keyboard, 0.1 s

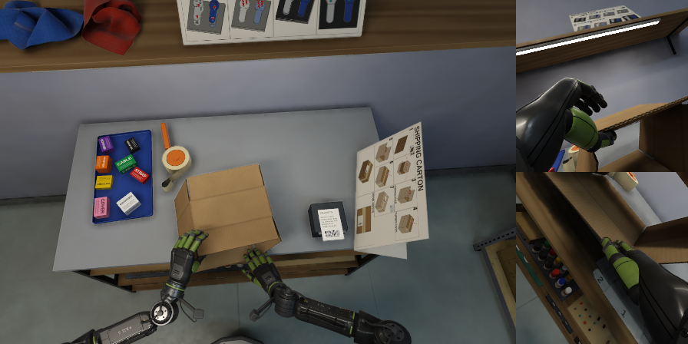R 23 1254 186, -3 100 7, -51 -7 86, 30, tips 55 104 74, 27 144 97, 4 154 102, -17 145 97, -40 124 84. L -157 1030 261, 45 47 76, 4 84 -54, 41, tips 15 -18 125, 21 -74 126, 4 -75 125, -12 -75 122, -28 -77 110. Base. Camera 1237, 1 90 44, 100 -1 0

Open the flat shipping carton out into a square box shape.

R> x15 ring 0 0 1 L> x1 thumb -1 0 0
